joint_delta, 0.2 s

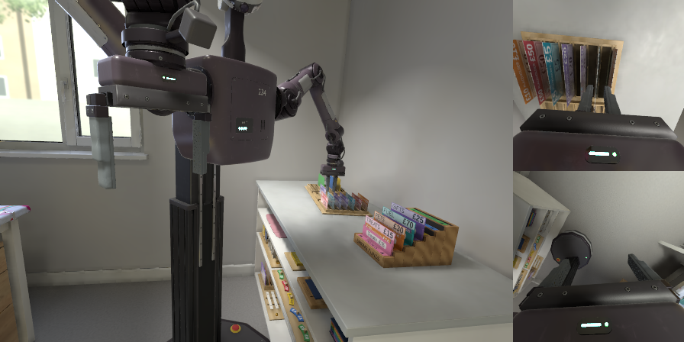R joints 17 135 -8 130 -68 40 127, 319 -382 1134, 0 0 -100, 0 -100 0, 110. L joints 14 123 -86 100 -19 22 33, 114 647 884, 0 0 -100, -78 -62 0, 20. Torso joints 761. Base. Camera 605 -542 1198, -62 76 -19, 77 64 4

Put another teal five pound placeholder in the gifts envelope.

L500498500499500498501500 B500500500
